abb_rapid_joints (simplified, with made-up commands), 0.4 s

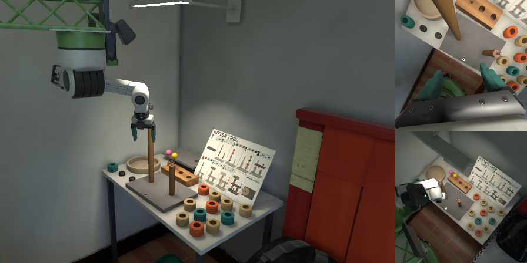R joints -105 86 105 118 -66 -76 103, 596 310 1055, 12 21 -97, 87 -50 0, 82. Torso joints 591. Base. Camera 283 -1019 1541, 39 87 -31, 92 -40 4
MoveAbsJ [-105.4,86.1,104.6,118.0,-65.7,-75.7,102.9], v10, fine, tool0;
g_MoveTo 81.9;
Set_torso [590.6];
Set_base [0.0,0.0,0.0];

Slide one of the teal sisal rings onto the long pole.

MoveAbsJ [-105.5,86.3,104.3,118.1,-66.1,-75.9,103.0], v50, fine, tool0;
Set_torso [573.7];
Set_base [0.2,0.2,0.0];
